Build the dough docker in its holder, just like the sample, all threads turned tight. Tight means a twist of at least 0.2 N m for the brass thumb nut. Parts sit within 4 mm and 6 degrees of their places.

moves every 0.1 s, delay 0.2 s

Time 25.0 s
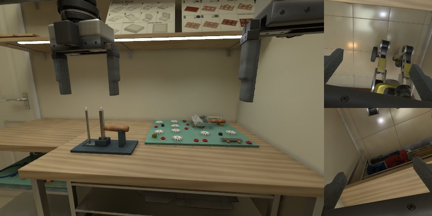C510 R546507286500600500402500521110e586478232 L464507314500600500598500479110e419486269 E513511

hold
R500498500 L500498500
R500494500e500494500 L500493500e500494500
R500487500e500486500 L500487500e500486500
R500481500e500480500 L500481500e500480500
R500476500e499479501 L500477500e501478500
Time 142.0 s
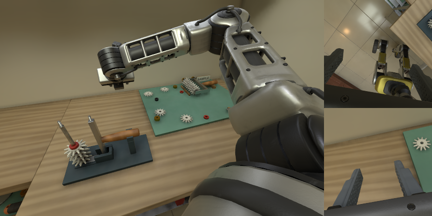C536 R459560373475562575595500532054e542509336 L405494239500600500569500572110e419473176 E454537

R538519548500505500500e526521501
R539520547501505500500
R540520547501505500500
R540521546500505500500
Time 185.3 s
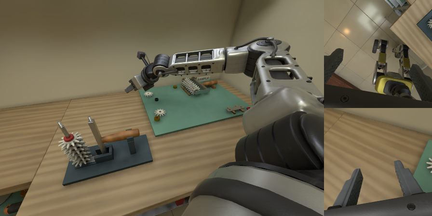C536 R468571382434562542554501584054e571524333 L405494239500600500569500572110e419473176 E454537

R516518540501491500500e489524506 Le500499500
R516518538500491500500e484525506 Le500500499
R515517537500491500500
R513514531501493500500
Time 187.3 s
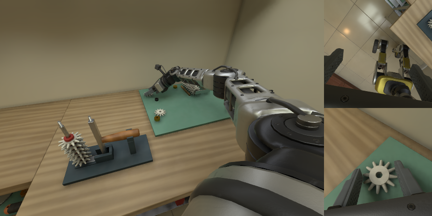C536 R481595414425562525532500595054e555544338 L405494239500600500569500572110e419473176 E454537

R500500500500500500473
hold
hold
R500500500
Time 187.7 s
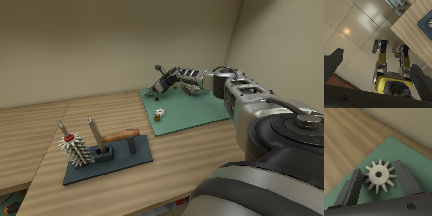C536 R481595414425562525532500595054e555544338 L405494239500600500569500572110e419473176 E454537

hold
R500500500500500500493
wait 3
R500493499
R499484497
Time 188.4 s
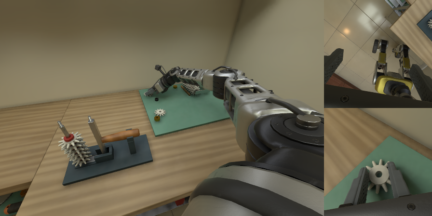C536 R481595414425562525532500595032e555544338 L405494239500600500569500572110e419473176 E454537

R496474488500502500500
R492469476500504500500
R488469464500506500500
R485471456499507500500
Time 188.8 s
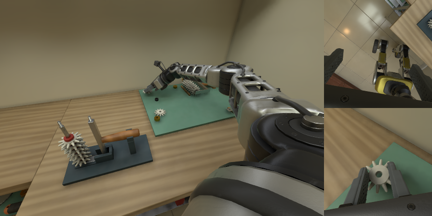C536 R480588410426562527534500594032e559541337 L405494239500600500569500572110e419473176 E454537

R483473453499508501500
R484475453499508501504
R483476451499509500500
R482474448499510499500e505490497
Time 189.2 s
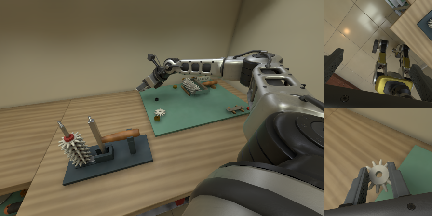C536 R474575392429561535544500590032e571532334 L405494239500600500569500572110e419473176 E454537

R481471446500511500500e496489501
R481472445500512500500
R481473445499513500500
R481474445499513500500
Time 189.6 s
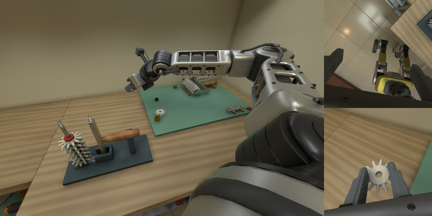C536 R466564370435562545557499582032e574528332 L405494239500600500569500572110e419473176 E454537

R481475444500514500500e456477512
R481477443500515500500e443471510
R481478442500514500500e434468504
R480481440499510500500e433469497
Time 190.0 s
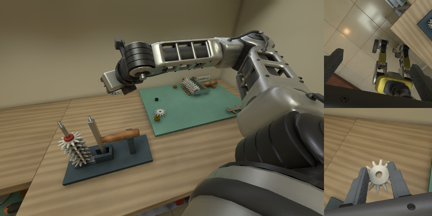C536 R459553346445561557572500570032e561521336 L405494239500600500569500572110e419473176 E454537

R479485439499506500500e433471490
R479489439499504499500e432473482
R480494441500504499500e434477476
R482502446500504500500e442474468
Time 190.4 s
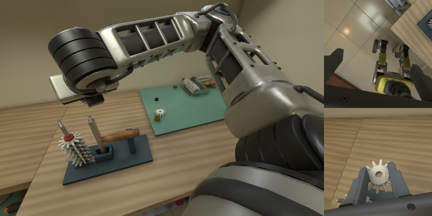C536 R451545321453561563580500560032e533508336 L405494239500600500569500572110e419473176 E454537

R486508458500504500500e457472466
R491510473500503500500e473480473
R496508486499502500500e485492485
R498504495
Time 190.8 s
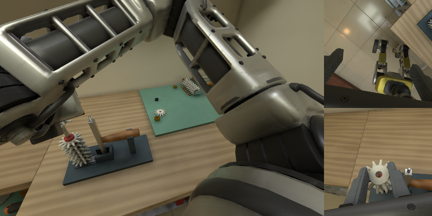C536 R444546300457561567584499555032e509497323 L405494239500600500569500572110e419473176 E454537

hold
R500500500
hold
R498500503
R494500509
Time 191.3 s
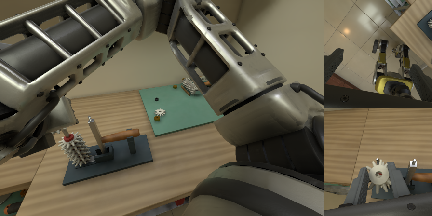C536 R443548298458562566584500554032e505494319 L405494239500600500569500572110e419473176 E454537

R491501514
R490502517
R490502515
R493502510
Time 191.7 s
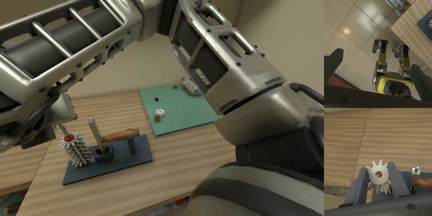C536 R440548302458562566584500554032e506495320 L405494239500600500569500572110e419473176 E454537

R496504505
R499508502
R500511501
R500514500
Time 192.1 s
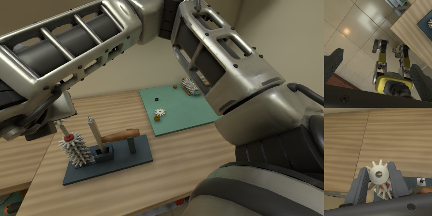C536 R438550306458562566584500554032e507497322 L405494239500600500569500572110e419473176 E454537

R500516500
R500517500
R500518500
R500519500
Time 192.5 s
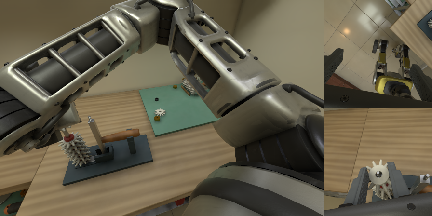C536 R438556306458562566584500554032e505500323 L405494239500600500569500572110e419473176 E454537

R500518500e494506499
R500513500
R500506499
hold
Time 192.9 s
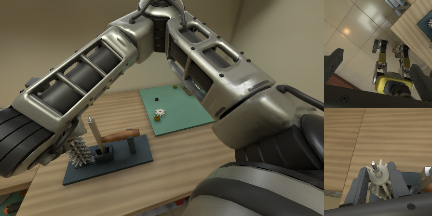C536 R438563306458562566584500554032e503504323 L405494239500600500569500572110e419473176 E454537

hold
hold
R500500501500500500510
R500500501500500500509
R500500500
